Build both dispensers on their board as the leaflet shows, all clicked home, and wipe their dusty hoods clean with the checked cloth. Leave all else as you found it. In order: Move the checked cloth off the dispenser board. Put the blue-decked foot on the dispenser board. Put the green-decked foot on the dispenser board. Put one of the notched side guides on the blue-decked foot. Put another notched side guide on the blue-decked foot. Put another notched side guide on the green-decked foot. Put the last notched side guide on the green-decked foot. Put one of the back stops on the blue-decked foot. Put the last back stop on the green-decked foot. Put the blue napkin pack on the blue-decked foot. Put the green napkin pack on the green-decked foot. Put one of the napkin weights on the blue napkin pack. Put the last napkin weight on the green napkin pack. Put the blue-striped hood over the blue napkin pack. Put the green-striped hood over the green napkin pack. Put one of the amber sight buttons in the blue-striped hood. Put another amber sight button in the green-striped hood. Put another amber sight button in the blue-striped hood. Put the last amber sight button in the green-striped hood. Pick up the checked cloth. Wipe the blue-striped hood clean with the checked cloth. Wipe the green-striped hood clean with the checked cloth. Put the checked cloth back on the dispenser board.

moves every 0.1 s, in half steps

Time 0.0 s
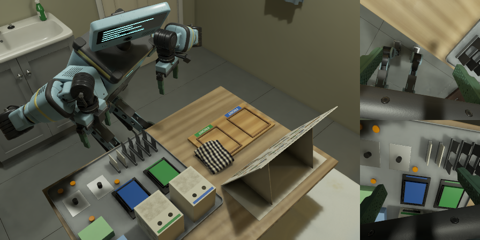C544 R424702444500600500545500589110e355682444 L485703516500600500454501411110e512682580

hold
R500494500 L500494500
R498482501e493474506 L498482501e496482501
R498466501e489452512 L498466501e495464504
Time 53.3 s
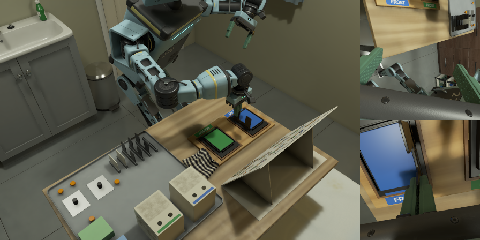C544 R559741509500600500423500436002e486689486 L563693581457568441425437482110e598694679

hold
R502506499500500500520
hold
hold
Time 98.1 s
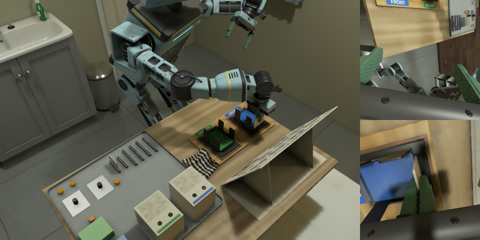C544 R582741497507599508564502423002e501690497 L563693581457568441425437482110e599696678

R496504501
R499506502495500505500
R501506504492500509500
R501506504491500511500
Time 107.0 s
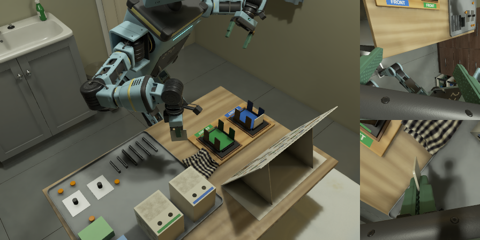C544 R495722461505600501502501400002e419682479 L563693580457568441425437482110e599695678

R638474523501450496500e623492471
R636480524499450496500
R638484523499450496500
R636492524501450496500
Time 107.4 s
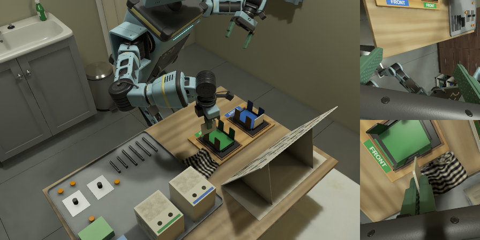C544 R525717466507600504538501408002e447681475 L563693580457568441425437482110e599695678

R620506520501456496500
R601522517501464496500
R567552510499476498500
R535574505499486498500
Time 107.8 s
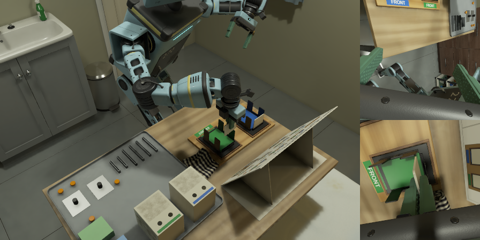C544 R547724471507600507563501422002e468682478 L563693581457568441425437482110e599695678

R513572501
R504554499
R500528500500500500500
hold
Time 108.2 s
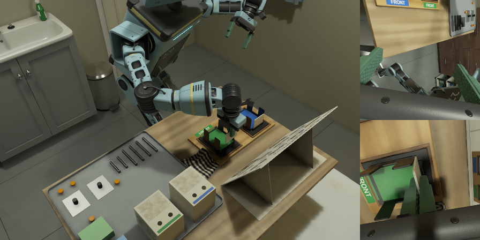C544 R548734471507599508564501423002e468688479 L563693581457568441425437482110e599695678

hold
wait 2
R499514498
R499526498498500501500
R498528499
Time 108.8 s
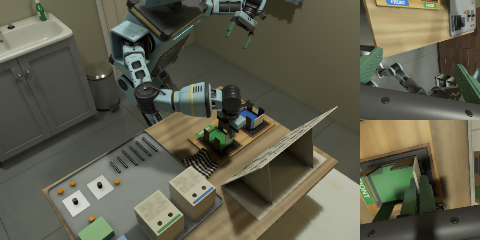C544 R548737471507599507564501423002e468689479 L563693581457568441425437482110e599695678

R499520498
R499516498
R498512499
R497506497
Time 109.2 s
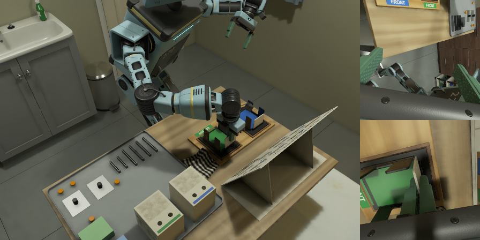C544 R548740470507600507564501423002e468690479 L563693581457568441425437482110e599695678

R494504493
R495500489
R495500489
R497500488
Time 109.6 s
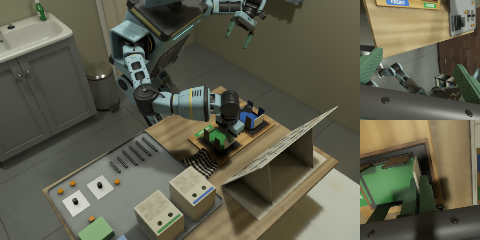C544 R547740469507600507564501423002e467690479 L563693581457568441425437482110e599695678

R495500489
R495500489
R493500491
R495502495
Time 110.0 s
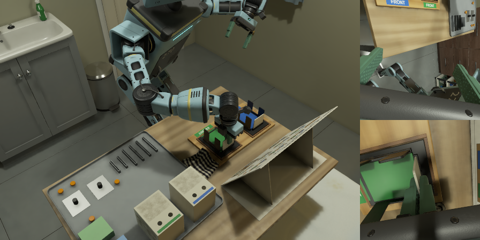C544 R545741467507599508564502423003e466690478 L563693581457568441425437482110e599695678

R496504499
R498504501495500504500
R500506500492500509500
R501506502491500513500
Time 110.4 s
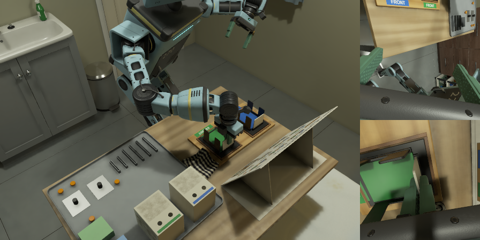C544 R545741467505600505564500423002e467690478 L563693581457568441425437482110e599695678

R501506502491500513500
R500508500
R500510500
R500512500498500501500
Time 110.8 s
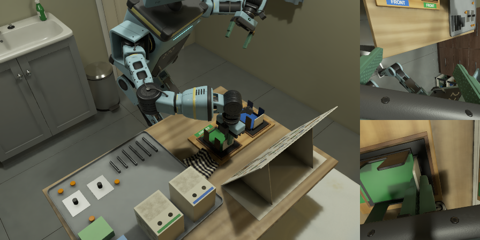C544 R545743468499600501564501423002e470690479 L563693581457568441425437482110e599695678

R500510500
R500506500
R500506500
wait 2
R500506500500500500520
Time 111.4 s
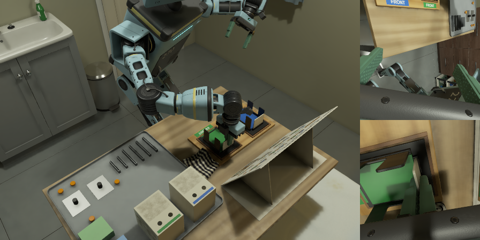C544 R546744468499600500564500423002e470691479 L563693581457568441425437482110e599695678

hold
hold
hold
hold
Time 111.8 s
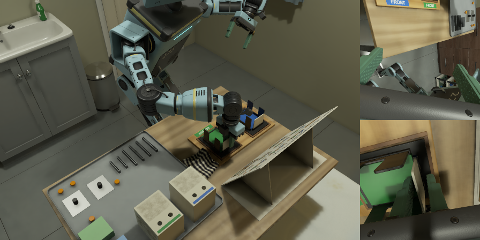C544 R545744468499600500564500423022e469691479 L563693580457568441425437482110e599695678

hold
hold
R500484500
R500468500
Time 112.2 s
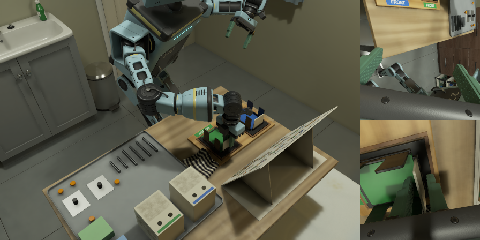C544 R545743468499600500564500423022e470690479 L563693580457568441425437482110e599695678

R500448500
R501440502e504466499
R500446500
R500462500
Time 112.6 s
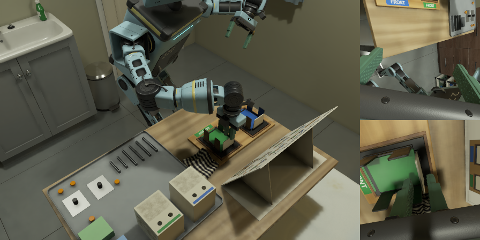C544 R546732468500600500564500423022e470685479 L563693581457568441425437482110e599695678

R500482500
R500494500
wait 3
B500499501
R501500502 B499498502
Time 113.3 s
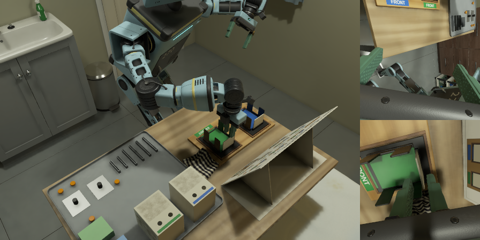C544 R546729468499600500564500423022e470684479 L563693581457568441425437482110e599695678

R499500502500502500500 B499497502
B499496503
B499495504
R501502502502502499500 B499494504
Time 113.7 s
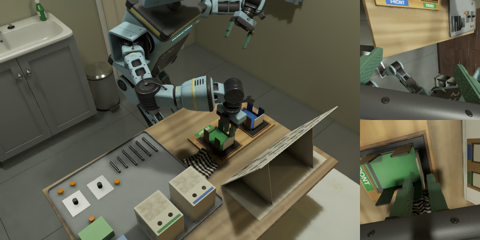C544 R546729468499600500564500423022e470684478 L562693580457568440425437482110e597695679

R499500504 B499493505
R499500504500502500500 B498492506
R499500504500504500500 B498492507
R497500505 B498491507
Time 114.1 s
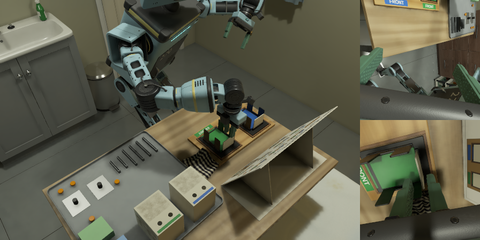C544 R546729468500600500564501423022e470684476 L560693580458568440425437480110e593695678

R500500506500502500500 B498490508
R499500504501504502500 B497489508
R497500505 B497488509
R498500507500504500500 B497488509
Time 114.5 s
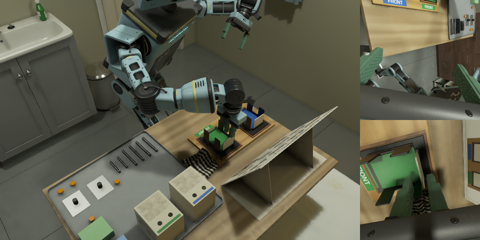C544 R545729468499600501564501423022e470684472 L558693579460568439426437479110e588695678

R498500507500504500500 B497487510
R500500506500504500500 B497487511
R498500507500504500500 B497486511
R498500507500504500500 B497485511
